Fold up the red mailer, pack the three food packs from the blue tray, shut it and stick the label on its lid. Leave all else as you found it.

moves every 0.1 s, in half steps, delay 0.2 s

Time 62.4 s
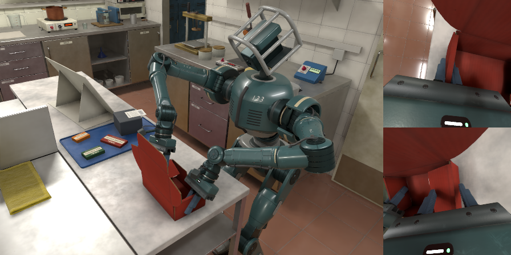C531 R474680466490590458435526572056e467605557 L501689425453581465440500580009e590619413

R485528495497510536500
R484526497496510533500
R482520507497508523500
R480514515
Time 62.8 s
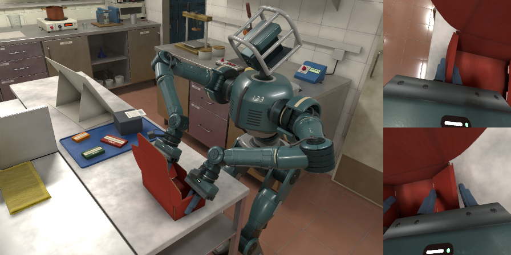C531 R471684465461584463437505578056e473601547 L501689425453581465440500580009e590619413

R485506513501502503500e490508513
hold
hold
R498502499500500500500
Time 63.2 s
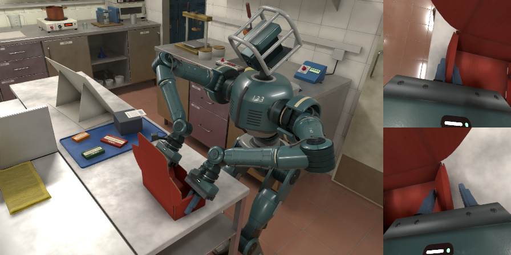C531 R468687467451579463440500580056e473602546 L501689425452581465440500580009e590619413

hold
hold
R498502499500500500460
R499500502500500500460
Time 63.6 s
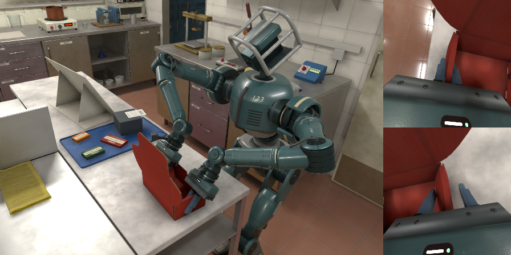C531 R468687468451579463440500580056e473602546 L501689425452581465440500580009e590619413

R499500502502500501460
R499502502502500501466
R494502504
hold
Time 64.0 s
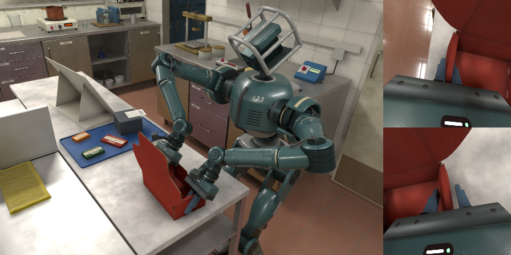C531 R469687467451579462439501579034e473602546 L501689425452580466441499581009e590619413

hold
R499506497502500501497
R498518499
R500532500
